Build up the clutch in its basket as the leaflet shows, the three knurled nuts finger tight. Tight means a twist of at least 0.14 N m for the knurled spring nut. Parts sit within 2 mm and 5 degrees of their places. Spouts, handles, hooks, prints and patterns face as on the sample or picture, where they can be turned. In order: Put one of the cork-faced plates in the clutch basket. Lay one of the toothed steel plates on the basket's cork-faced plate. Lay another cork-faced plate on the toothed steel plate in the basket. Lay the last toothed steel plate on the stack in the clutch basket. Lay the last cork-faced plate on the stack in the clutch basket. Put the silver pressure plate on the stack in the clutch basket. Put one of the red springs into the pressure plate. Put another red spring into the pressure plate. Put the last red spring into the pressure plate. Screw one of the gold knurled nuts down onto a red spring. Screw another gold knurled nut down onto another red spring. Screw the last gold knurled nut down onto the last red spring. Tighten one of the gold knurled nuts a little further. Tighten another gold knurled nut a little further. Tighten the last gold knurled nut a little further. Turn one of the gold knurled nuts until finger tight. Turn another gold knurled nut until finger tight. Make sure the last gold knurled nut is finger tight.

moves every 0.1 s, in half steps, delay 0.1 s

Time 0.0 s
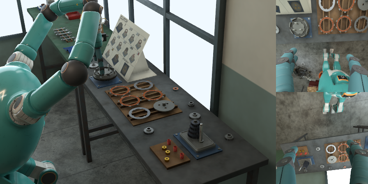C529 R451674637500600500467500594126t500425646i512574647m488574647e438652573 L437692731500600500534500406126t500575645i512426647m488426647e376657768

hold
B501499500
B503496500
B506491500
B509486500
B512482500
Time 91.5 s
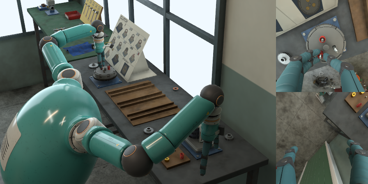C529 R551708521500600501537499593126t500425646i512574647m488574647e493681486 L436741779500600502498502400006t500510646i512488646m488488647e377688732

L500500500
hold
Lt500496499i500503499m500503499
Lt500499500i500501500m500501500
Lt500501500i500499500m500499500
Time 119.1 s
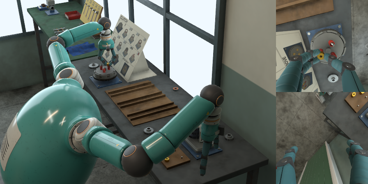C529 R551708521500600501537499593126t500425646i512574647m488574647e493681486 L446737779500600500401500484008t500513645i512488646m488488647e386690736

L499500502500584500500
L499500502500602500500
L501500503500610500500
L502500501500610500500e503504502
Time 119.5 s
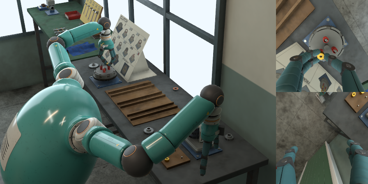C529 R551708521500600501537499593126t500425646i512574647m488574647e493681486 L446737779500600500414500550008t500513645i512488646m488488646e386691736

L502500501500610500500
L502500501500610500500
L503500499502612501500e502502501
L503500499502612501500
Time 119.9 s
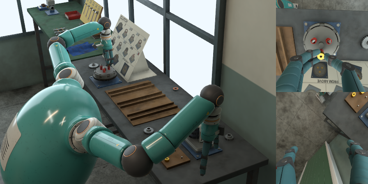C529 R551708521500600501537499593126t500425646i512574647m488574647e493681486 L447737779500600500469501595008t500513646i512488646m488488646e387691736

L501500498500610500500
L501500498500610500500e502502501
L501500498500610500500
L501500498500612500500
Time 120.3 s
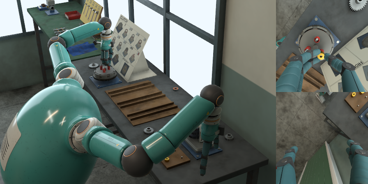C529 R551709521500600501537499593126t500425646i512574647m488574647e493681486 L447737779500600500558500581008t500513646i512488646m488488646e387691737

L501500498500612500500e498502499
L500500496500610500500
L499500497500610500500
L499500497500610500500e497508501
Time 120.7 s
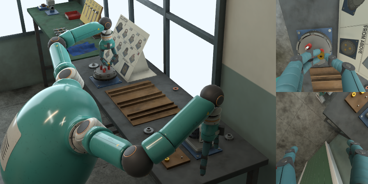C529 R551708521500600501537499593126t500425646i512574647m488574647e493681486 L447737779500600500599500511008t500513646i512488646m488488646e387691737

L498500496500610500500
L498500496500612500500
L498500496500612500500
L498500496500610500500e497504498
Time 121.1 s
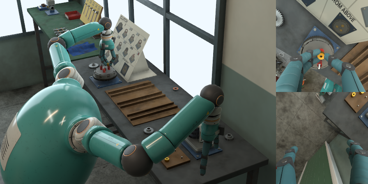C529 R551708522500600501537499593126t500425646i512574647m488574647e493681486 L447737778500600500575500434008t500513646i512488646m488488646e387692737

L497500498501610498500
L497500498500612500500
L497500498500612500500e497504501
L496500500500610500500
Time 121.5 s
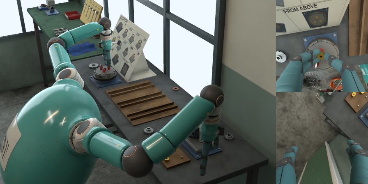C529 R551708521500600501537499593126t500425646i512574647m488574647e493682486 L447737778500600500512500401008t500513646i512488646m488488646e386692736

L497500501500598500500
L497500501500582500500
L498500499500550500500e498504499
hold
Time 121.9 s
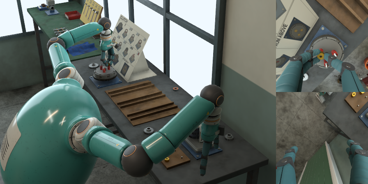C529 R551709521500600501537499593126t500425646i512574647m488574647e493681486 L446737778500600500442500418008t500513646i512488646m488488646e386692736

hold
hold
L500500500500498500500t500489495i500509497m500510497
L502500501500492500500t500496498i500503499m500503499
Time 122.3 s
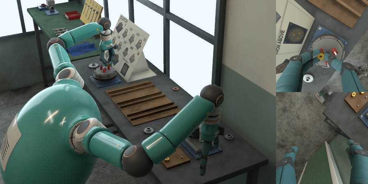C529 R551708521500600501537499593126t500425646i512574647m488574647e493682486 L446737778500600500436500423008t500512646i512488646m488488646e386693736

L502500501500470500500t500501500i500499500m500499500
L502500501500444500500t500502500i500498500m500498500
L500500500500418500500t500503500i500497500m500497500e498502499
L500500500500398500500t500504500i500495500m500496500
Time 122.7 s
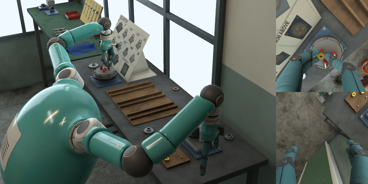C529 R551708521500600501537499593126t500425646i512574647m488574647e493682486 L447737778500600500462500407012t500515646i512486647m488485647e386692736

L502500501500390500500t500506500i500494500m500495500
L502500501500390500500t500504500i500495500m500497500e500500500
L502500501500390500500i500498500
L502500501500390500500
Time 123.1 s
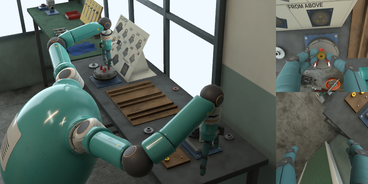C529 R551708521500600501537499593126t500425646i512574647m488574647e493681486 L447737778500600500551500414023t500521646i512480647m488481647e386692736

L502500501500390500500i500501500e500502500
L502498501500388500500
L500500500500388500500
L500500500500390500500e498500499
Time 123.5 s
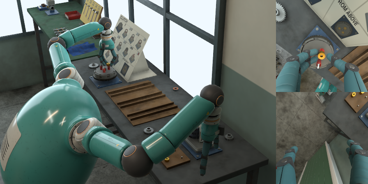C529 R551708521500600501537499593126t500425646i512574647m488574647e493681486 L447737778500600500598500480023t500521646i512481647m488481647e387691736

L499500502500390500500
L501500503500390500500
L499500502500390500500e498500499
L499500502500388500500
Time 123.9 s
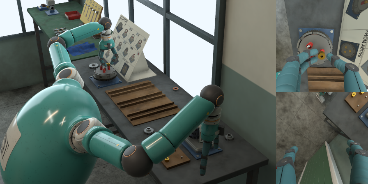C529 R551708521500600501537499593126t500425646i512574647m488574647e493681486 L447737779500600500587500550023t500521646i512481647m488481647e387691736

L499500502500388500500e498502499
L500500500500390500500
L498500499500390500500
L498500499500390500500e497500498
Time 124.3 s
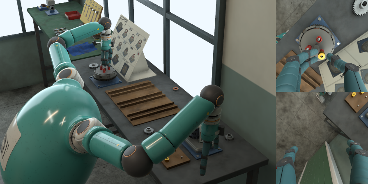C529 R551708521500600501537499593126t500425646i512574647m488574647e493681486 L447737779500600500511500599023t500521646i512481647m488481647e387691736

L498500499500388500500
L500500500498390499500e500502500
L500500500498390499500
L498500499500388500500
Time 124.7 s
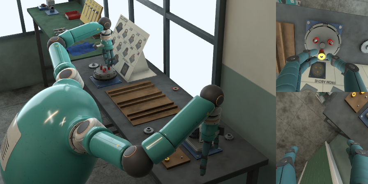C529 R551708521500600501537499593126t500425646i512574647m488574647e493682486 L447737779500600500433500575023t500521646i512481647m488481647e386691736

L498500499500388500500e497504501
L498500499500392500500
L500500500500402500500
L500502500500416500500
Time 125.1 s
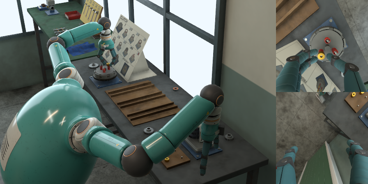C529 R551708521500600501537499593126t500425646i512574647m488574647e493681486 L446737779500600500401500513023t500521646i512481647m488481647e386691736

L501500498500450500500
hold
hold
hold
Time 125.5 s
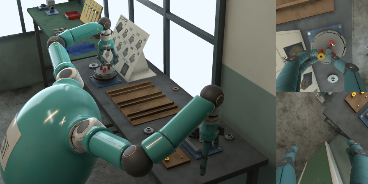C529 R551708521500600501537499593126t500425646i512574647m488574647e493681486 L446737778500600500402500482023t500521646i512481647m488481647e386690736

Lt500494500i500505500m500506500
L499502502500504500500
L497502501500508500500t500494500i500505500m500506500
L497502501500512500500t500494500i500505500m500506500
L499500502500530500500t500494500i500505500m500501500e501510503
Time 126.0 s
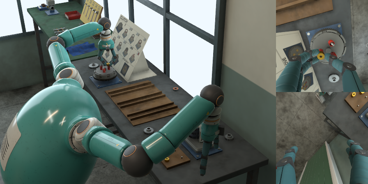C529 R551708521500600501537499593126t500425646i512574647m488574647e493681486 L446738779500600500401500486012t500515646i512485647m488486647e386690736

L499500502500552500500t500496498i500503499m500504498
L499502502500578500500t500491495i500507496m500508496
L501502503500600500500t500489494i500509496m500510496
L502500501500608500500
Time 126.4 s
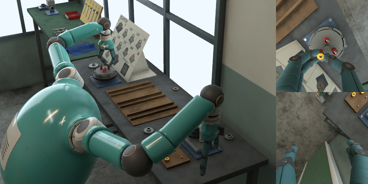C529 R551708521500600501537499593126t500425646i512574647m488574647e493681486 L446738779500600500409500542009t500513645i512486646m488487647e386691736

L502498501500610500500e503506502
L502500501500610500500
L502500501500610500500t500489495i500509497m500510496
L502498501502610501500t500490496i500508497m500508497
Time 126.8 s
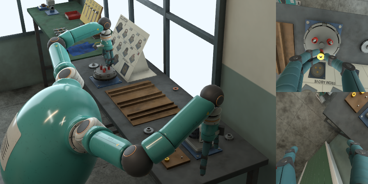C529 R551708521500600501537499593126t500425646i512574647m488574647e493681486 L447738779500600499470501595009t500513645i512487646m488487647e387691736

L503500499502612501500
L503500499500612500500e502506501
L501498498500610500500
L501500498500610500500
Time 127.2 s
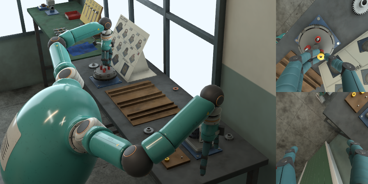C529 R551708521500600501537499593126t500425646i512574647m488574647e493681486 L447738779500600500550500586009t500513645i512487646m488487647e387691737

L501500498500610500500
L501498498500610500500t500488495i500508497m500509497e500504500
L499500497501612498500t500490495i500507497m500508497
L499500497501612498500
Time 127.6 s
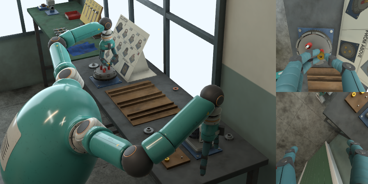C529 R551709521500600501537499593126t500425646i512574647m488574647e493681486 L448738779500600500595500531009t500513645i512487646m488488647e387691737

L499500497502610501500t500490496
L499498497502610501500t500489495i500507497e499508502
L498498499500610500500t500489496
L498500499500610500500
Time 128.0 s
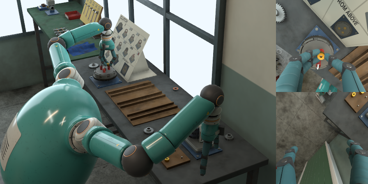C529 R551708522500600501537499593126t500425646i512574647m488574647e493681486 L447738778500600500581500442009t500513645i512487646m488488646e387692737

L497500498500610500500i500507498
L497498498500610500500t500488495i500508497m500508497e497508501
L497500501500610500500t500490495i500507497m500507497
L497500501500610500500t500488495i500509497m500508497
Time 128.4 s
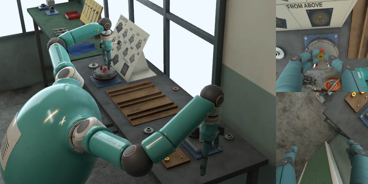C529 R551708522500600501537499593126t500425646i512574647m488574647e493681486 L447738778500600500511500401009t500513645i512487646m488488646e386693737

L497498501500608500500t500490496i500507498
L497498501500600500500t500488495i500508497e498504499
L497500501500584500500t500490495i500507497m500507497
L497500501500550500500
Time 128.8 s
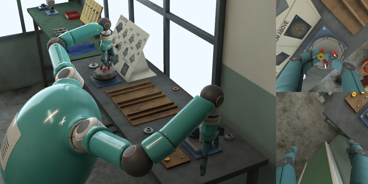C529 R551709521500600501537499593126t500425646i512574647m488574647e493681486 L446738778500600500442500419009t500513645i512487646m488488646e386693736

L500498500t500490496
L500498500i500508497
hold
hold
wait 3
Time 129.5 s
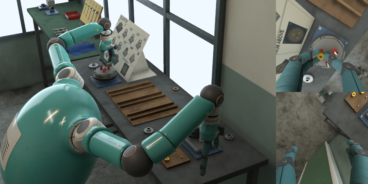C529 R551708521500600501537499593126t500425646i512574647m488574647e493681486 L446738778500600500436500423009t500513645i512487646m488488646e386693736

hold
L499496502500498500500t500495498i500504499m500504499
L501496503500492500500t500499500i500501500m500501500
L502496501500470500500t500501500i500499500m500498500
L502496501500444500500t500502500i500497500m500497500
L500498500500418500500t500503500i500496500m500496500e498502499
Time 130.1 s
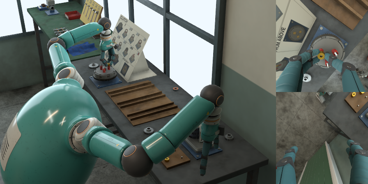C529 R551708521500600501537499593126t500425646i512574647m488574647e493681486 L447737778500600500450500414012t500515646i512486647m488486647e386692736

L500500500500400500500t500504499i500495500m500495500
L502502501500392500500t500504499i500496500
L503500499500390500500i500498500e502502501
L501500498500390500500
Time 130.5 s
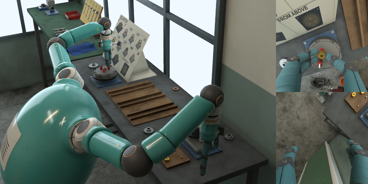C529 R551708521500600501537499593126t500425646i512574647m488574647e493681486 L447737779500600500522500402021t500520645i512481647m488482647e386692737

L500500500500390500500
L501500503500390500500
L502500501500388500500e502502501
L502500501500388500500
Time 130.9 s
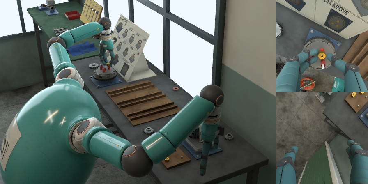C529 R551708521500600501537499593126t500425646i512574647m488574647e493681486 L447737779500600500581500442023t500521645i512481647m488481647e387691736

L501500503500390500500
L499500502500390500500e500500500
L499500502500390500500
L499500502500390500500
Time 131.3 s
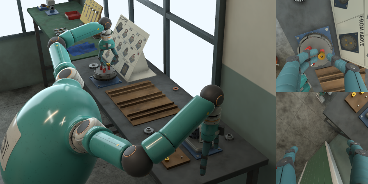C529 R551708521500600501537499593126t500425646i512574647m488574647e493681486 L447737779500600500595500531023t500521645i512481647m488481647e387691737

L500500500500388500500e498500499
L500500500500388500500
L497500501500390500500
L497500501500390500500e497502498
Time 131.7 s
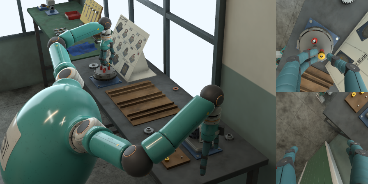C529 R551708521500600501537499593126t500425646i512574647m488574647e493681486 L447737779500600500550500587023t500521645i512481647m488481647e387691736

L500500500498390499500
L500500500498390499500
L498500499500388500500e497504501
L498500499500388500500
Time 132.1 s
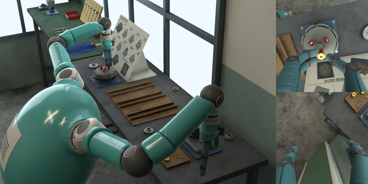C529 R551708521500600501537499593126t500425646i512574647m488574647e493682486 L447737779500600500469500595023t500521645i512481647m488481647e387691736

L500500500500390500500
L498502499500390500500
L499500497500392500500e497500498
L498500499498400499500
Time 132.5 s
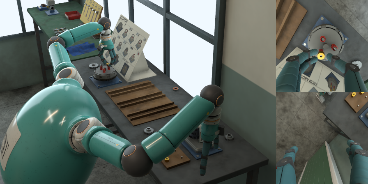C529 R551709521500600501537499593126t500425646i512574647m488574647e493681486 L446737779500600500405500531023t500521645i512481647m488481647e386691736

L500500500498416499500
L500500500500450500500
hold
hold
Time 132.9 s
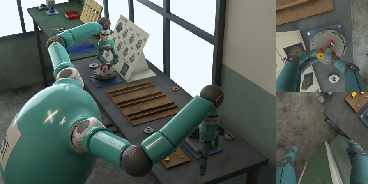C529 R551708521500600501537499593126t500425646i512574647m488574647e493681486 L446737779500600500401500483023t500521645i512481647m488481647e386690736

L500500500
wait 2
L500500500500502500500t500496500i500505500m500505500
L501502498500504500500e501510503
L499502497500506500500t500496500i500505500m500505500e501510503
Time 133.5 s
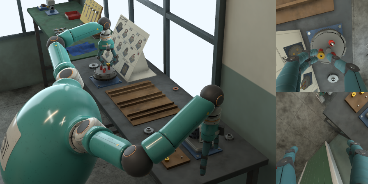C529 R551708521500600501537499593126t500425646i512574647m488574647e493681486 L446737779500600500401500483019t500519645i512483647m488483647e386691736

L498502499500512500500t500496501i500505500m500505500e498500499
L497502501500530500500t500496501i500505500m500505500
L500500500500552500500t500496500i500501500m500500499
L499500502500578500500t500498499i500502499m500502499
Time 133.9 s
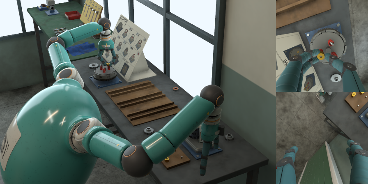C529 R551709521500600501537499593126t500425646i512574647m488574647e493681486 L446738779500600500400500495012t500515646i512486647m488486647e386691736

L501500503500600500500t500493497i500506498m500506498e503504502
L502500501500610500500t500488495i500511496m500512496
L502500501502610501500t500485493i500513495m500514495
L502500501502610501500t500490496i500508497m500509497e503502502
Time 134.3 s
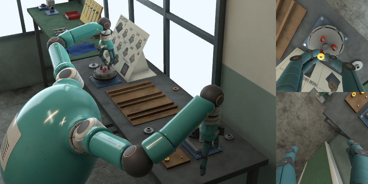C529 R551708521500600501537499593126t500425646i512574647m488574647e493681486 L446738779500600500427501568009t500514645i512488647m488488647e386691736

L502500501500610500500m500508497
L502500501500610500500
L503500499500610500500
L503500499500612500500e502504501
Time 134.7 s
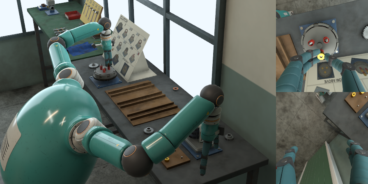C529 R551708521500600501537499593126t500425646i512574647m488574647e493681486 L447738779500600500501500600009t500514645i512488647m488488647e387691736

L503500499500612500500
L503500499502610501500t500488495i500509497m500509497
L502500497502610501500t500490495i500508497m500508497e498502499
L502500497500610500500
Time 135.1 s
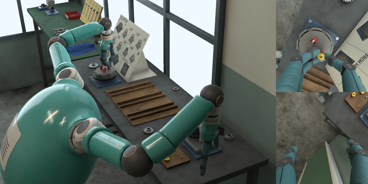C529 R551708521500600501537499593126t500425646i512574647m488574647e493682486 L447738779500600500574500567009t500514645i512488647m488488647e387691737

L502500497500610500500t500489495
L502500497500612500500t500487495i500510496m500509497e497506501
L500500496500612500500t500486494i500511495m500511496
L499500497500610500500
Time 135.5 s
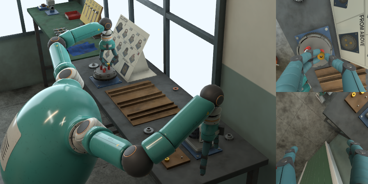C529 R551708522500600501537499593126t500425646i512574647m488574647e493681486 L448738779500600500599500490008t500513645i512488647m488488647e387692737

L498500496500610500500
L498500496500610500500e497508501
L498500496500610500500
L498500496498610499500
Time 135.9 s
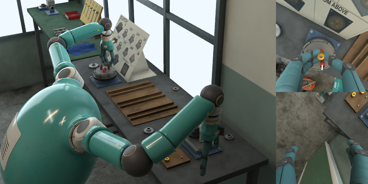C529 R551708521500600501537499593126t500425646i512574647m488574647e493681486 L447738778500600500567500426008t500513645i512488646m488488647e386692737

L497500498500610500500
L497498498500612500500e498504499
L497500498500610500500
L497500501500598500500
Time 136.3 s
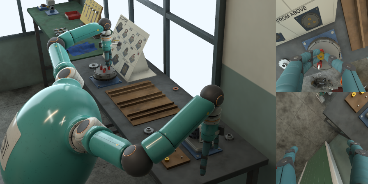C529 R551709521500600501537499593126t500425646i512574647m488574647e493682486 L447738778500600500480500402008t500513645i512488646m488488647e386693736

L497498501500582500500e499506502
L498500499499548502500t500488495i500510496m500510496
L500500500500518500500t500490496i500509497m500509497
Lt500491496i500508497m500508497
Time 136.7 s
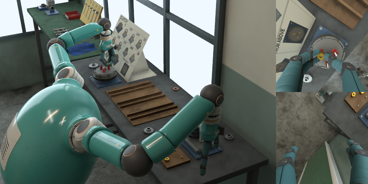C529 R551708522500600501537499593126t500425646i512574647m488574647e493681486 L447738778500600500437500422008t500513645i512488646m488488647e386693737

hold
Lt500493497i500506497m500506497
L500498500500498500500t500497499i500502499m500502499
L500498500500492500500t500501500i500499500m500499500
L502498501500470500500t500502500i500498500m500498500
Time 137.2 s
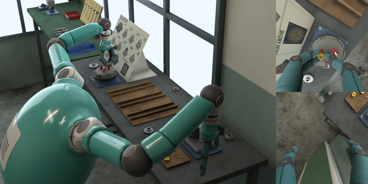C529 R551708521500600501537499593126t500425646i512574647m488574647e493681486 L447738778500600500436500423010t500514645i512487646m488487647e386693736

L502498501500444500500t500503500i500497500m500497500
L502498501500418500500t500504500i500496500m500496500
L500500500498398499500t500505500i500495500m500495500e503502502
L501500498498390499500t500503500i500497500m500497500
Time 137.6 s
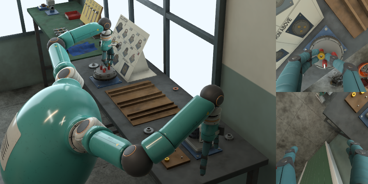C529 R551708521500600501537499593126t500425646i512574647m488574647e493681486 L447738778500600500481500402018t500518646i512483647m488483647e386692737

L500500500500390500500
L502500501500390500500
L502500501500390500500e502502501
L502500501500390500500
